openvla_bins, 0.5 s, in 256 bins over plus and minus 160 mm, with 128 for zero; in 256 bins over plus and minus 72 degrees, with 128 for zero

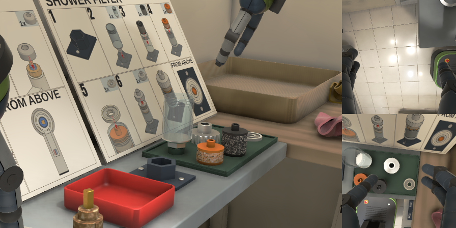R 103 -113 1024, -40 80 45, 33 -34 88, 72, tips 0 -44 146, 12 45 147, -12 45 147. L -170 90 383, -22 95 24, 64 -4 77, 126, tips 0 75 145, 12 -74 147, -12 -74 147. Base. Camera 1179, 5 -97 -25

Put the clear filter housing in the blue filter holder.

115 139 73 128 151 152 154 128 118 129 128 135 128 128 135 128 128 128 128 128 128 128 255 128 128 128 128 128 128 128 128 128 128 128 128
